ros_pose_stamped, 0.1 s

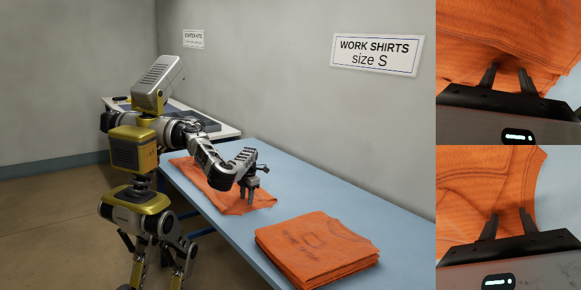R 137 -433 27, 0 0 -100, -57 -82 0, 46. L 419 -44 22, 0 0 -100, 57 82 0, 46. Base. Camera -1035 -825 724, 85 39 -34, 42 -91 2
right_pose: {position: {x: 0.1372, y: -0.4330, z: 0.0271}, orientation: {x: -0.955, y: 0.297, z: 0.002, w: 0.002}}
right_gripper: {position: 0.0457}
left_pose: {position: {x: 0.4189, y: -0.0442, z: 0.0222}, orientation: {x: -0.296, y: -0.955, z: -0.001, w: 0.001}}
left_gripper: {position: 0.0462}
base: {forward: 0.0000, left: 0.0000, turn_left: 0.000}

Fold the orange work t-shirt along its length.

right_pose: {position: {x: 0.1393, y: -0.4322, z: 0.0381}, orientation: {x: -0.955, y: 0.297, z: 0.001, w: 0.001}}
left_pose: {position: {x: 0.4200, y: -0.0433, z: 0.0302}, orientation: {x: -0.296, y: -0.955, z: -0.001, w: 0.001}}
base: {forward: 0.0001, left: 0.0000, turn_left: 0.000}
